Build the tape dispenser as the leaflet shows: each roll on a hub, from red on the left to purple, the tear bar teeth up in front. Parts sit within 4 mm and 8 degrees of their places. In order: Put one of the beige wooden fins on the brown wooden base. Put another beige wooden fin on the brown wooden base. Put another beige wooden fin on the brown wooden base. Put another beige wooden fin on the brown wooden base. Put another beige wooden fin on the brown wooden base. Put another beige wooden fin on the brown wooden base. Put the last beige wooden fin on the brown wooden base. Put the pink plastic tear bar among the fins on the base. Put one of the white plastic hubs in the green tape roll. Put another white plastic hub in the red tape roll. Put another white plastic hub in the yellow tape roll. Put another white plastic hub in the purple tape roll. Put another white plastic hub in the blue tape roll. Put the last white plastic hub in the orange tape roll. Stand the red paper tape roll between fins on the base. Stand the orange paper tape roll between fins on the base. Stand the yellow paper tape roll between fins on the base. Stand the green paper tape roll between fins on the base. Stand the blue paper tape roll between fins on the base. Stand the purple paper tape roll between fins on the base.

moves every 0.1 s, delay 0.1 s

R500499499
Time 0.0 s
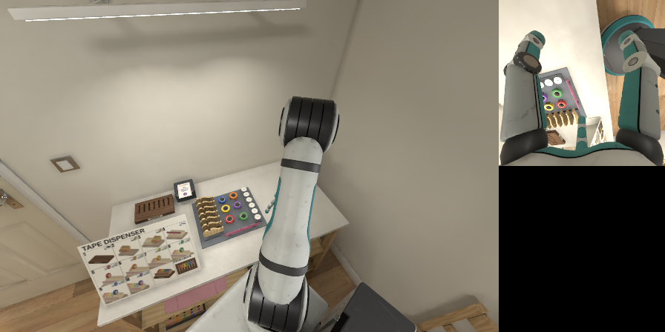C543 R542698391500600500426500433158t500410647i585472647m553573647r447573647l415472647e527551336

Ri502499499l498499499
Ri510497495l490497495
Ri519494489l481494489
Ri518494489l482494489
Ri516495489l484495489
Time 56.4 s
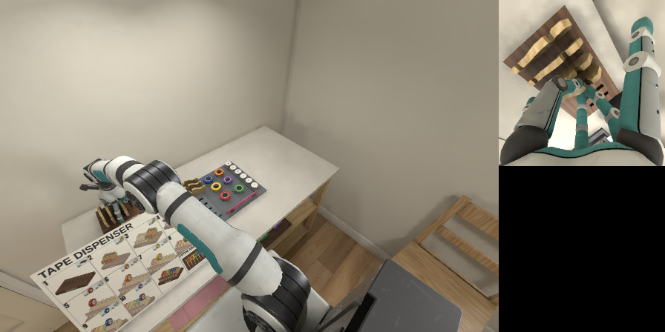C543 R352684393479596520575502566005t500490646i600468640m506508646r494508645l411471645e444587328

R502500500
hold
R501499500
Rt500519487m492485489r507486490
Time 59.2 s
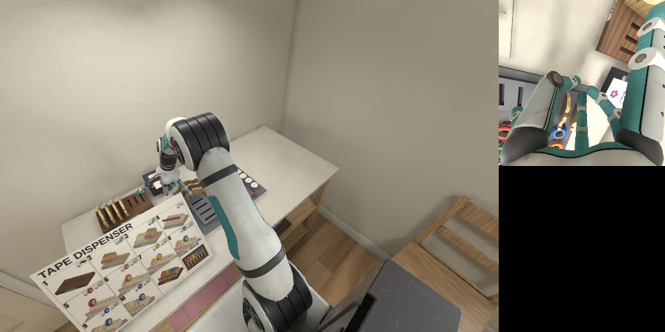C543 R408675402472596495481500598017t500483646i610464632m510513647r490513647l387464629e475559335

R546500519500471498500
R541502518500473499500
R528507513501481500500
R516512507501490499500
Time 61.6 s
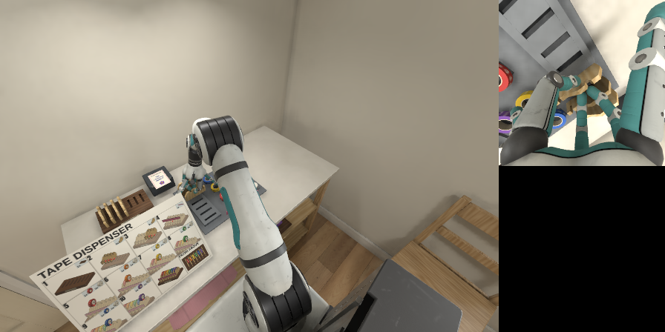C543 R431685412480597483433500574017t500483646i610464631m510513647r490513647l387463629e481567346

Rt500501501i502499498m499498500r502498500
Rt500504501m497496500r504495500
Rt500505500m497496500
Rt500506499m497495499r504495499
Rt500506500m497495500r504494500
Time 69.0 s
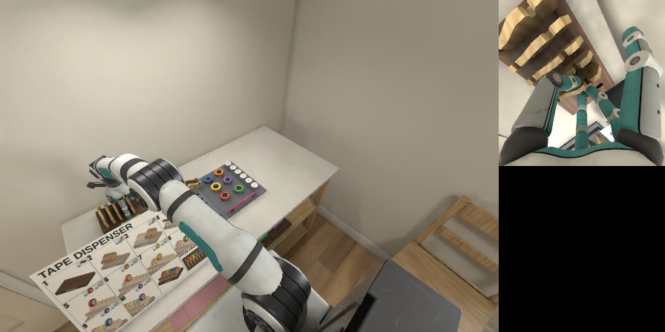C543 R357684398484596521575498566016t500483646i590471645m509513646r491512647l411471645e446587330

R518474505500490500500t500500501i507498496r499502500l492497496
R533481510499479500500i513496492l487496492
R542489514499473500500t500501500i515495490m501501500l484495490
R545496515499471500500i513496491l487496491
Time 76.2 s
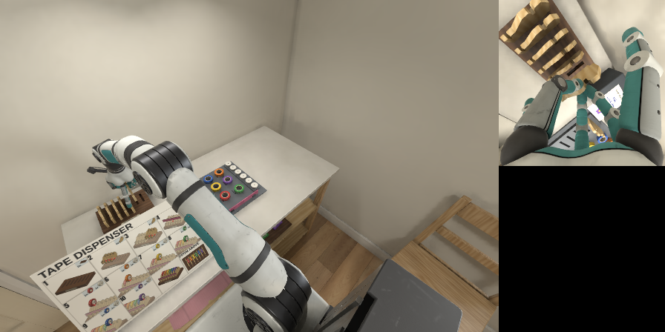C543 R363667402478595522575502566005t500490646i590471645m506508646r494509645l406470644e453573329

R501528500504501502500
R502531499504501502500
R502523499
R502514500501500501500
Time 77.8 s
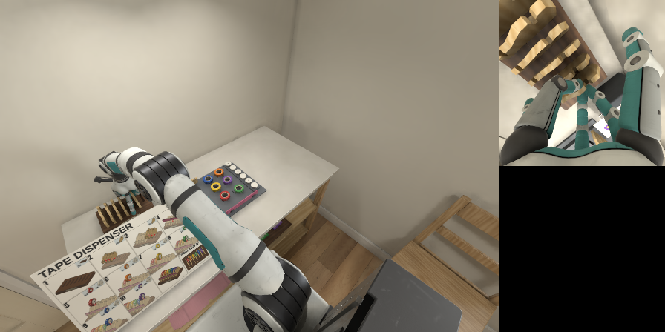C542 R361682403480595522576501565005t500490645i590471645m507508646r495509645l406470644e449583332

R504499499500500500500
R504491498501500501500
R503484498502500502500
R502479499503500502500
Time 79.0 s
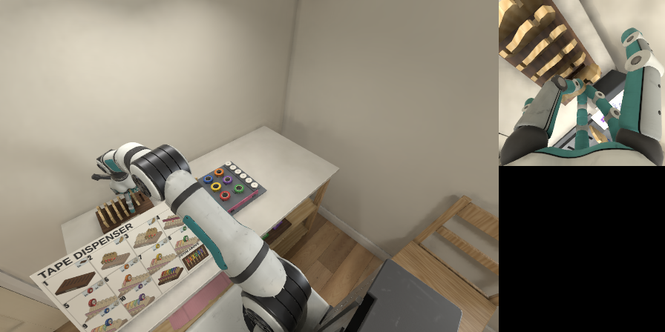C543 R363677402477593528577500564005t500490645i589471645m506508646r494509645l406470644e452576329

R502509499
R502508500
R501506500501500500500
R502503499
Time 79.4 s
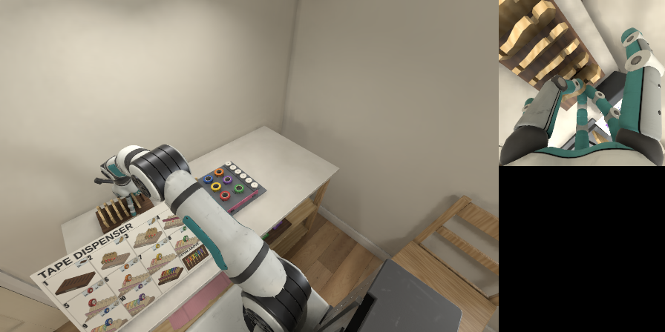C543 R363681402475592530577501564005t500490645i589471645m506508646r494509645l406470644e451576329

R502501499500500500500
R501500501498500498500
R500501502496500496500
R499503502495500497500
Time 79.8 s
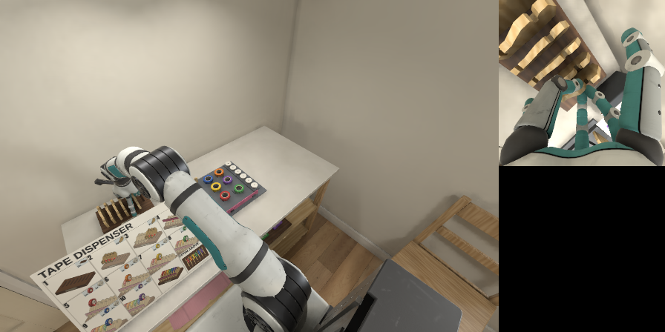C543 R363682402477593528577500564005t500490645i589471645m506508646r494509645l406470644e451577329

R499504502496500498500
R500503502498500498500
R501502501
hold
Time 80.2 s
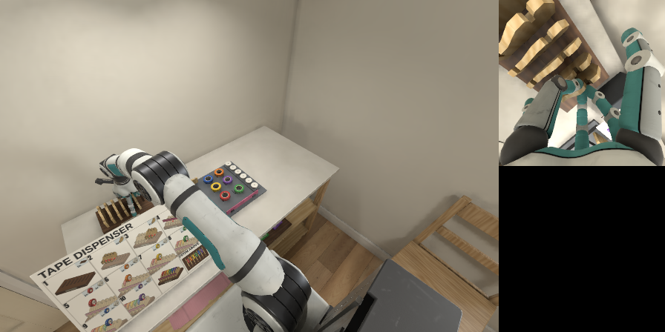C543 R362684402480595524577500564005t500490645i589471645m506508646r494509645l406470644e449582331

hold
hold
Rt500512493m494489493r505490494
Rt500499500m500499500r500499500
Rm500501500r500501500
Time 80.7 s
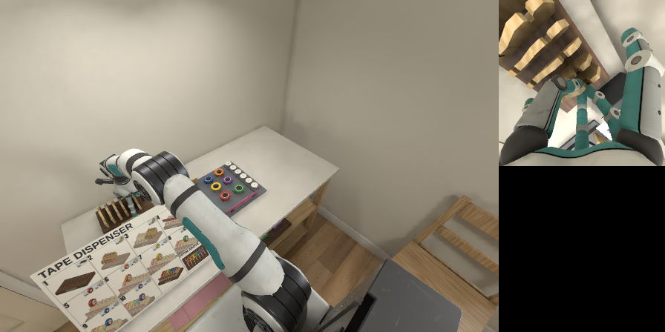C543 R362684402480595524577500564006t500489646i589471645m506508646r494509646l406470644e449582331

hold
Rt500501499m500501499r500501499
Rt500500499i502499499m501501499r499501499l499500499
Rt500498499m502502499
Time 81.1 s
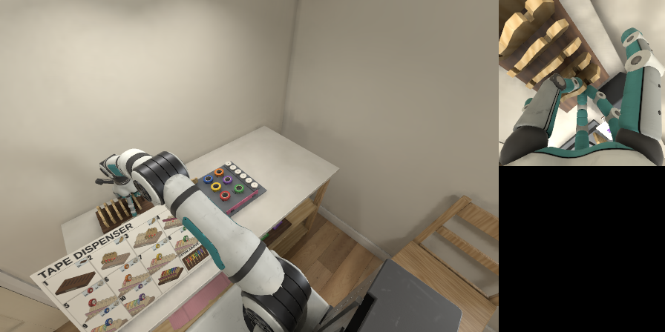C543 R362684402480595524577500564010t500487646i589471645m507510647r493511646l406470644e449582331

Rt500497500r499501500
Rt500498500m501501500
hold
R501492499
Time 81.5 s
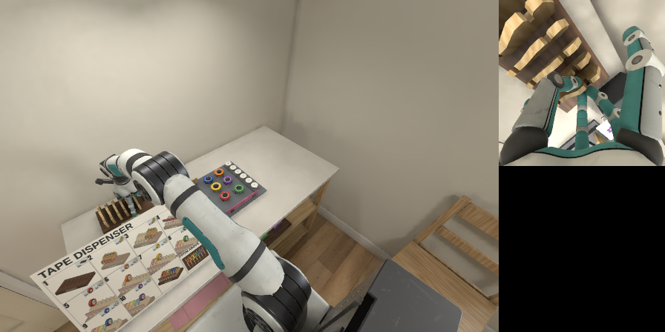C543 R362684402480595524577500564013t500485645i590470644m509512646r492512645l406470643e449582331

R501480499
R509474503500494500500i507498496m500501500l494498496
R522477509500483500500t500499501i515495491r499501501l489496492
R533485515500475499500i516495490m501501501r498501501l487496491
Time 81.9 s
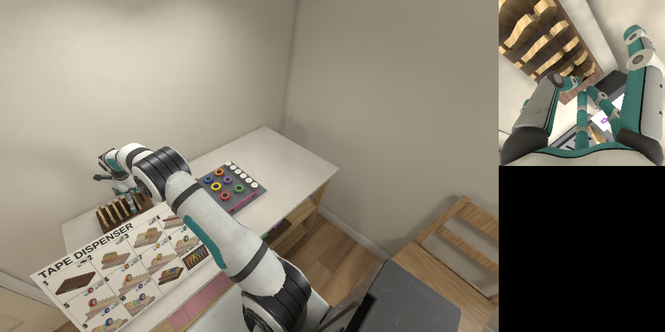C543 R364677403479595523572500569014t500485646i594469642m509512646r492512646l403469641e451578331

R538493517500471499500t500499501r498501501l488496491
R538498517499470499500i508497494
R538499517499470499500i506498495l495498496
R538499516500470499500i505499496r500501500
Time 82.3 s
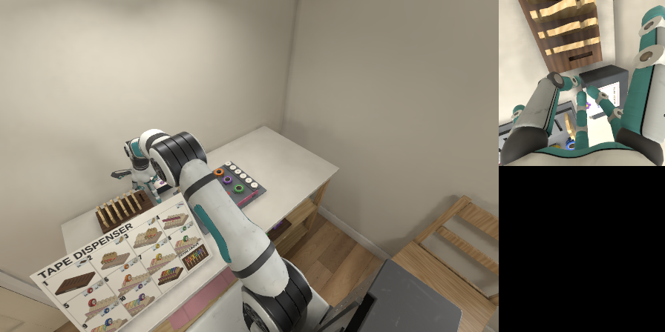C543 R379674410473595512537499593017t500484647i609464632m510513647r490513646l390464631e460571335

R538499516500469499500l498499498
R538499517500469498500
R538500517500469498500
R538499516500470499500
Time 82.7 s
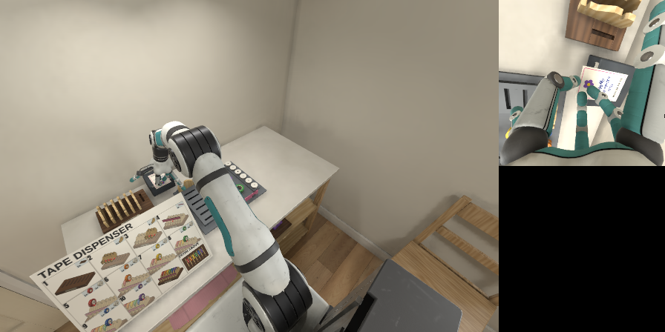C543 R396674417472596499492499600017t500484647i613464629m510513647r490513646l387463629e468571342

R538499516500470499500
R537500516499470499500
R535501515499471499500
R528505512500477499500
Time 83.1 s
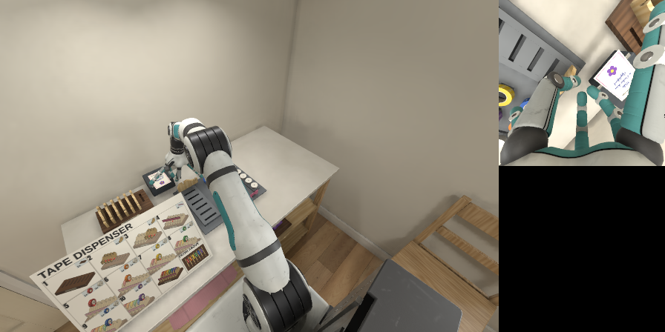C543 R412674423476596486449500586017t500484647i613464629m510513647r490513646l387463629e473575349

R518511507501485499500
R509512503500493499500
R504506501500498499500
hold
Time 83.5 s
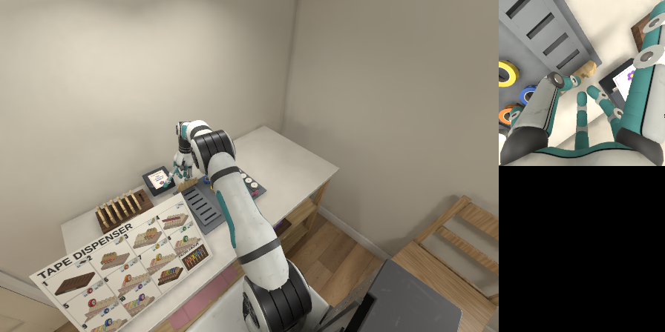C543 R418679426481596482433500575017t500484647i613464629m510513647r490513646l387463629e475581353

hold
hold
R500499499
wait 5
R500499499
hold
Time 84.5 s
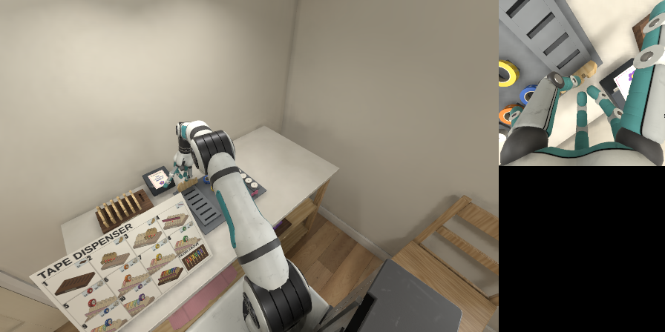C543 R418679426481597483434500575017t500484647i613464629m510513647r490513646l387463629e475581353

hold
hold
R502506499
R502512498
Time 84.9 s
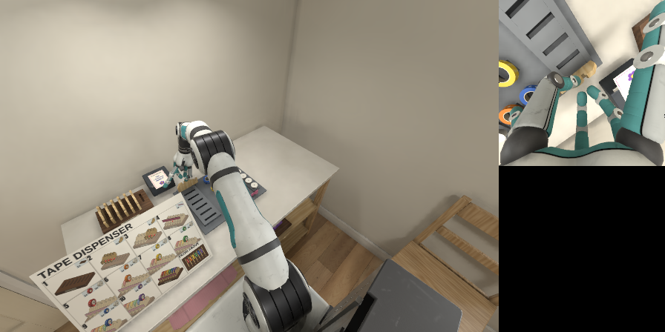C543 R418679426481597483433500575017t500484647i613464629m510513647r490513646l387463629e475581353

R502514499
R501511499
R501506499
hold
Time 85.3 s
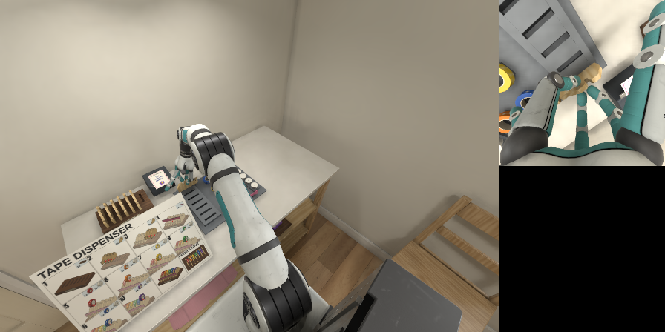C543 R419685426481597482434500575017t500484647i613464629m510513647r490513646l387463629e475583354

hold
Rt500502500m498498500r501499500
Rt500505500m496496500r503496500
Rt500505500m496495500
Rt500505500m496495499r503496500
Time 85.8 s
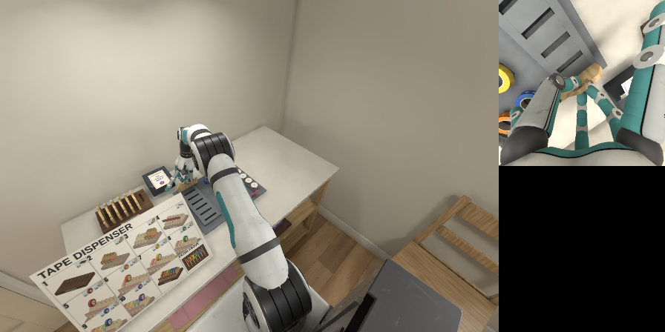C543 R419685426481597483434500575012t500487647i613464629m508511647r492512647l387463629e475583354

Rt500501500m499498499r503495500
Rt500502499m498497498r501498499
Rt500512493i498500501m493490494r506492494l503501503
Rt500521486i496501504m488484488r511486488l506502505
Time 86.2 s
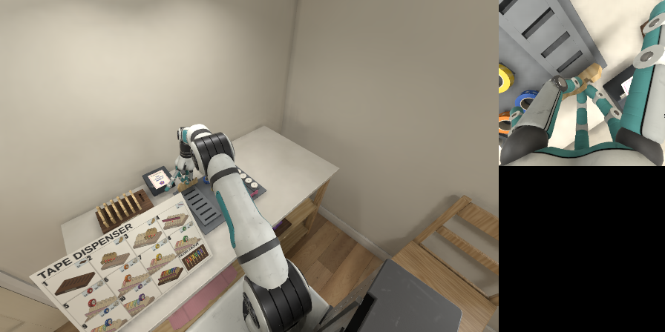C543 R419685426481597483434500575008t500487647i613464630m507510647r493510647l387463629e475583354

R500497499t500527480i494502505m485480483r514481483l506502505
R501486499i494502505l506502505
R500473499t500525482i494502505l506502505
R498457498501503501500i494502505l506502505
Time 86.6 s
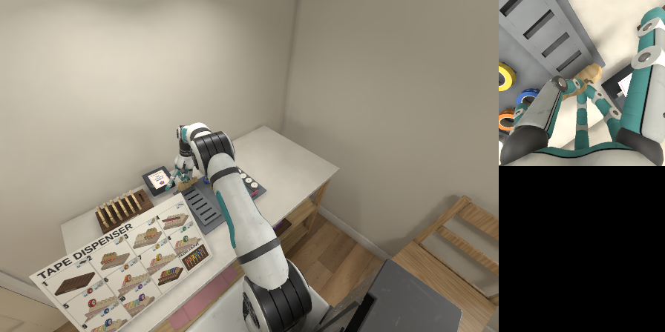C543 R419681426481597483434500575005t500490646i606466635m506508647r494509646l394465635e475582353

R493448496500507501500i494502504r513482485l506502504
R482458491500518501500i494502504l506502504
R470477486500528501500i495501503l505502503
R464490483499532501500i494502504l506502503
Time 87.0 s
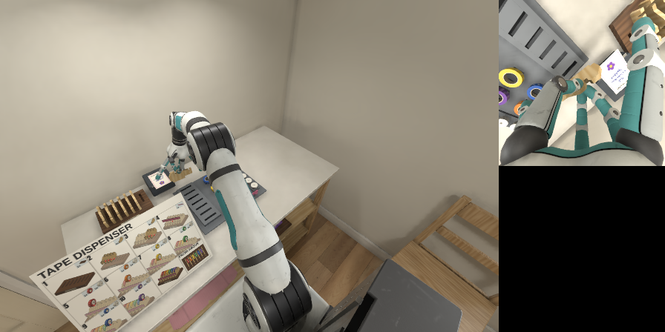C543 R412664423477596488450499586005t500490646i599468640m506508647r494509646l401468640e476573348

R463496484499533502500
R464499484500533502500l505502503
R465498484500533502500l505502502
R465498483500533502500
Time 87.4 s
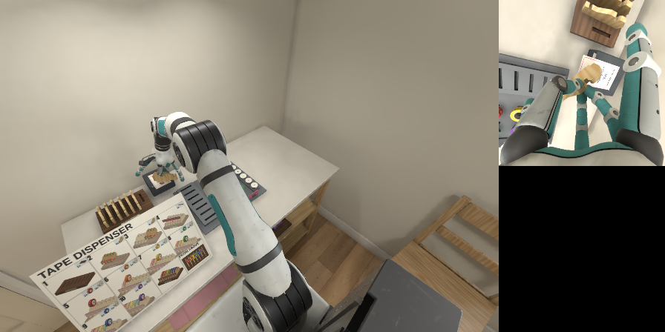C543 R396662417471596500497499600005t500490646i594470643m506508647r494509646l407470644e472567341

R464499484500534502500
R464499484499534502500
R464499484499533502500
R464499484500532502500
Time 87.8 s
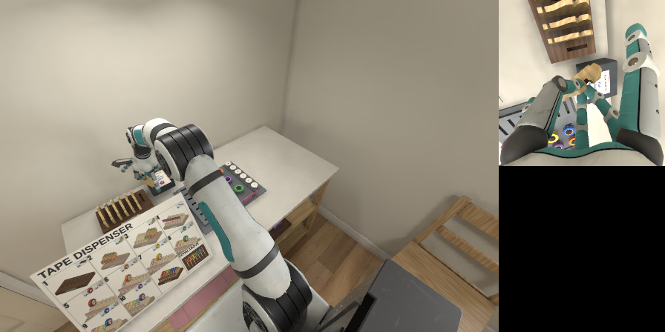C543 R380662411473595513545501589005t500490646i594470644m506508647r494509646l411471645e465566334

R467500485500530502500
R479508490500521501500
R492514496500510501500
R499511499
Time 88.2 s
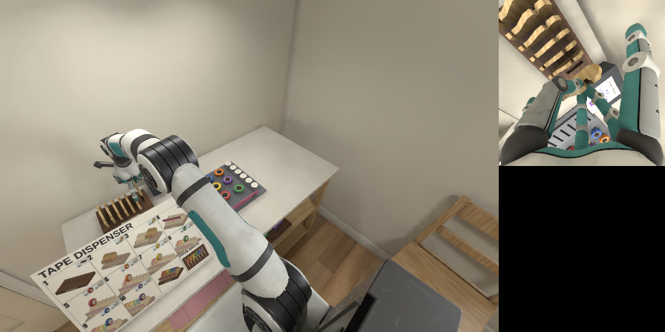C543 R368665406478595523574501567005t500490646i594470644m506508647r494509646l411471645e457570330

hold
hold
hold
hold
hold
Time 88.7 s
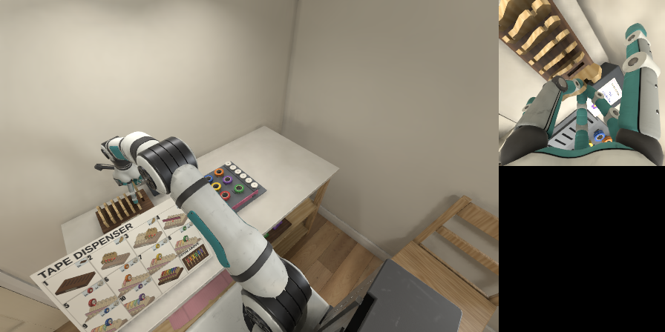C543 R368667406477595523575502566005t500490646i594470644m506508647r494509646l411471645e456571330

R502499501
hold
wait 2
R502507500501501500500r512481485
R502517500503501501500
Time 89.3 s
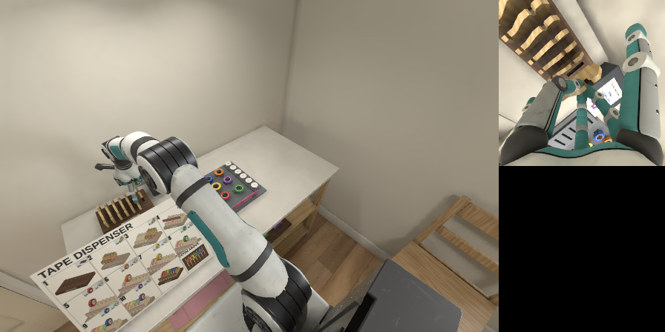C543 R368667406477595523575502566005t500490646i594470644m506508647r494509646l411471645e456572331

R502524500503500501500
R502525500503500501500
R502520500
R502513500
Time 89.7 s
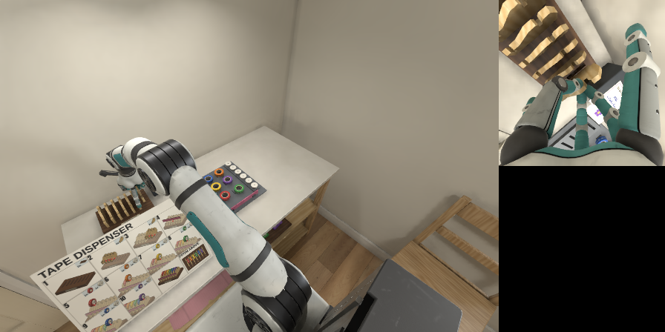C543 R368676406477594527575500566005t500490646i594470644m505509647r494508646l411471645e454574331

R502508500
R502506500
R502502499
R503501498
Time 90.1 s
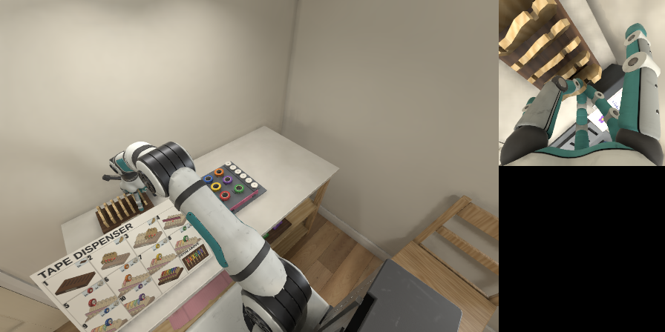C543 R368681407477593527575500566005t500490646i594470644m506508647r494508646l411471645e453576332

R501503500498500498500
R499504502496500496500
R499506502495500496500
R501507501496500497500
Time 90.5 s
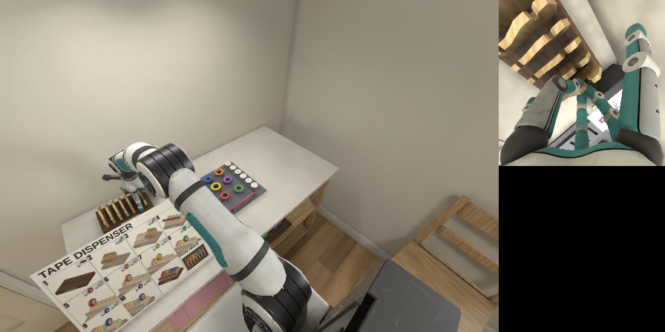C543 R368681407479594525575499566005t500490646i594470644m506508647r494508646l411471645e452578333

R502508500
R502509500498500499500
R502509500
R503509500499500499500
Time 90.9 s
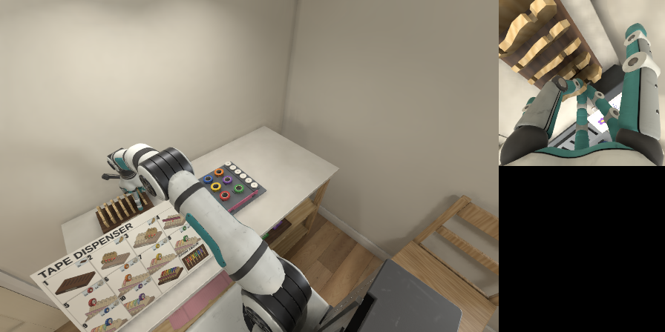C542 R367682408481596522575500566004t500490646i594470644m506508646r494508646l411471645e451581334

hold
Rm486480484r513482485
R503508500
R503500499501500500500
R503491499502500501500
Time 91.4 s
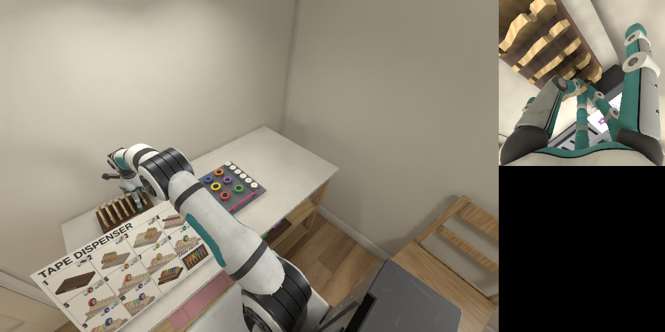C542 R367682408481596522575500566004t500490646i594470644m506508646r494508646l411471645e451582335

R503484499502500502500
R503480499502500503500
R502486498
R501494499
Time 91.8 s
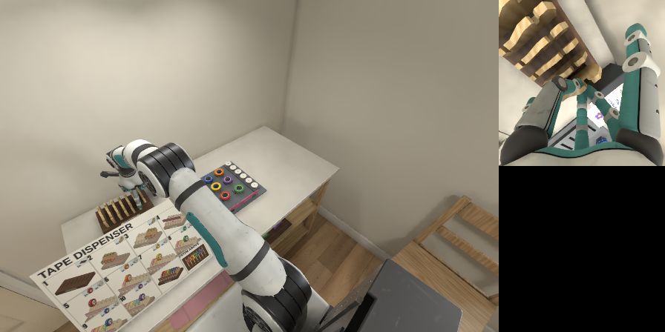C543 R368677407479595524575500566005t500490646i594470644m505508647r494509646l411471645e454576332

hold
hold
hold
R502504499502500502500
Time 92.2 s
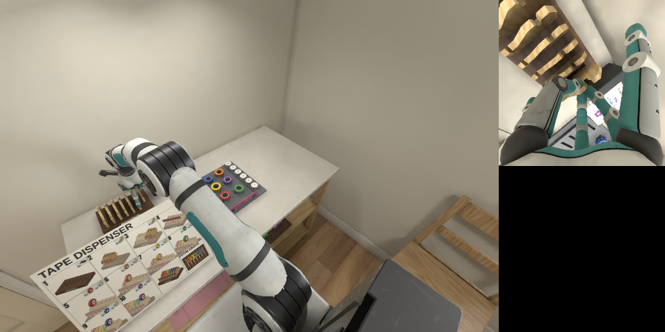C543 R368676407478595524575500566005t500490646i594470644m505508647r494509646l411471645e454575332

R503509497503500504500
R502510497
R501508499
R501507500
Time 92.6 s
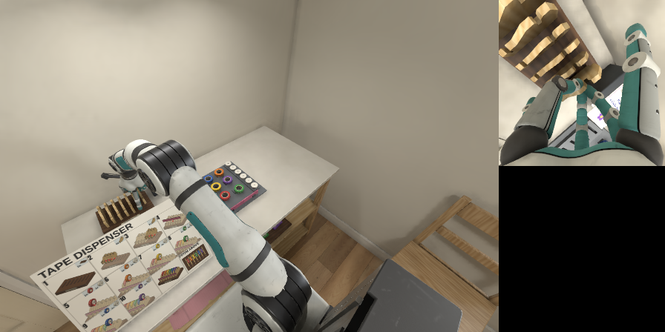C543 R368679406475593527575501566005t500490646i594470644m505508647r494509646l411471645e454574331

R502505500
R503502499
R503501499
R501501500498500498500
